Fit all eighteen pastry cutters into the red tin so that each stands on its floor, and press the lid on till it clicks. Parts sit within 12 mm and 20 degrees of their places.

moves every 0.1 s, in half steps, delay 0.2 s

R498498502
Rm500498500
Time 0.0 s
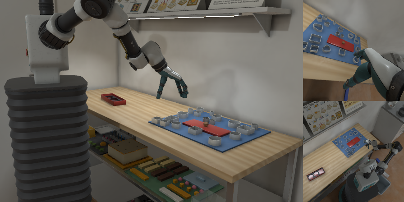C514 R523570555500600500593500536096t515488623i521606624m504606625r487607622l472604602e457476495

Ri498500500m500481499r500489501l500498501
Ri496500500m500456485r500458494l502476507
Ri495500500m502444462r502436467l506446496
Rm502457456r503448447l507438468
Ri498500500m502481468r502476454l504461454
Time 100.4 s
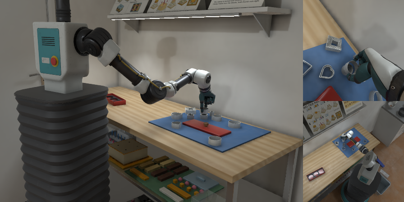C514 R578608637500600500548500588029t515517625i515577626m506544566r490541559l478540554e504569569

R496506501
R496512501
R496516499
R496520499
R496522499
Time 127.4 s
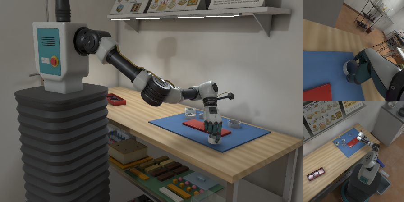C514 R574613546500600500503500400034t515513624i515580625m507543571r490540563l479539557e506556524

R502462561500466500500
R503478600500444500500m500501498r500501498l500501498
R504490633500430500500
R505498649498430500500
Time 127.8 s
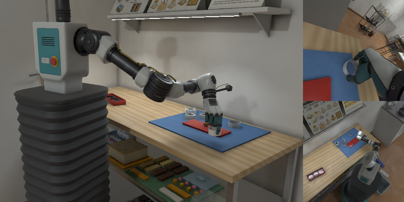C514 R574606554500600500519500402034t515513624i515580626m507543568r490540561l479540555e506559528

R505498651498434500500
R505500651500442500500
R507498649500448498500
R507498649500456498500
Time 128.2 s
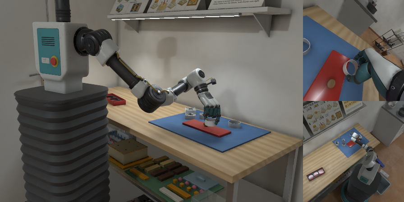C514 R575605583499600500563500422034t515513624i515580626m507544566r490541559l478541553e499575554

R505498647500462498500
R505498649500470498500
R504500643500478498500
R502508620500486498500
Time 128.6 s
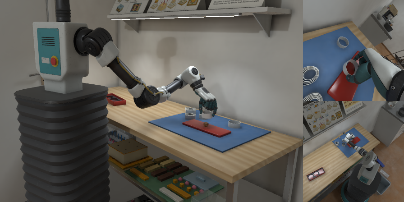C514 R577605614499600500583500444034t515513624i515580626m507544566r490541559l478541553e494574582

R501518587500492498500
R498514546
R498504514
hold
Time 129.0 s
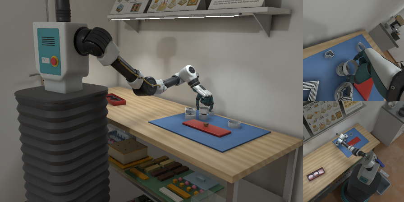C514 R578608637500600499588500452034t515513624i515580626m507544566r490541559l478541553e493566599

hold
hold
R498500502
R498506502502500500500
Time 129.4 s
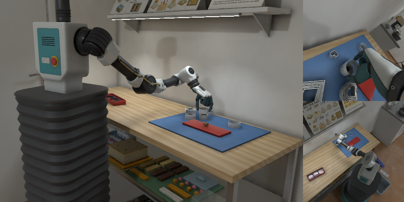C514 R578608637500600500588500452034t515513624i515580626m507544566r490541559l478541553e493566599

R498510500
R498514498
R498520500
R496524499
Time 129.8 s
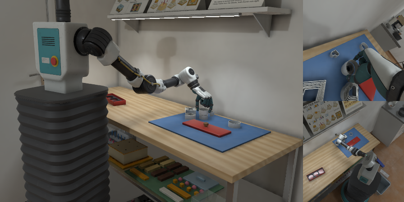C514 R578611637500600500588500452034t515513624i515580626m507544566r490541559l478541553e493566599

R496522499
R496518499
R496508499
hold
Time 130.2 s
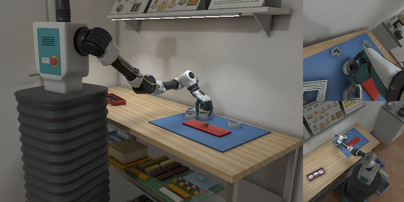C514 R578616637500600500588500452034t515513624i515580626m507544566r490541559l478541553e492567599

Rt501506499i500494499r500501500
hold
hold
Rt500503500i500497500
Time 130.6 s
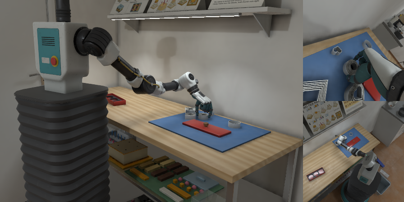C514 R578617637500600500588500452034t515513624i515580625m507544566r490541559l478541553e492567599

R498496500t499500500i500500501r500499500
Rt499498500i500502500
Rt500496500i501504500
Rt500496500i500504500
Rm500500501r500500501l500500501
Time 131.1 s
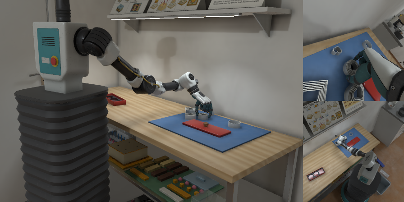C514 R578617638500600500588500452036t515511624i515581626m507544566r490541559l478541553e492566599

Rt500499500i500502500m500499504r500500502l500499502
Rm500499505r500498503l500499504
R496484499m500500505r500498503
R496466497m500500504r500499503l501499504
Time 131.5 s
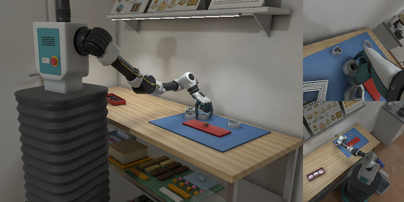C514 R578617638500600500588500452041t515508624i515585626m507544569r491541561l478540555e492566599

R511452486500490500500t500495500i500505500l500500502
R530454467500476500500l500500502
R559466439500456500500t500496500r500501501l500500501
R586482411500436500500r500501501
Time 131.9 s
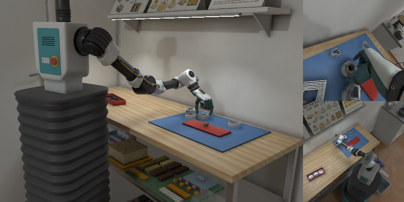C514 R580611636500600500590500456044t515506624i515588626m507543574r491539564l478539559e494568595

R601492397500424500500
R599494397500424498500r499500501
R589498408500432498500
R572508425502444498500
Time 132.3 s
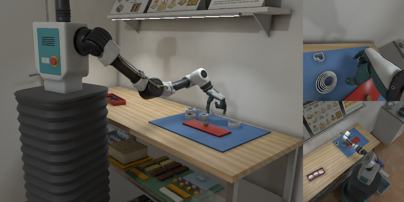C514 R598608618499600500600501500048t515504624i515590626m507543574r491540565l479539560e506566575

R551516448502460498500
R523510473500480498500
R504502490
hold
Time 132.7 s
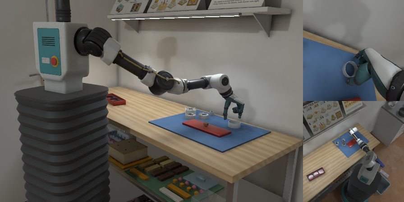C514 R612611605499600500594501535048t515504624i515590626m507543574r490540566l478539560e513556571

hold
hold
hold
hold
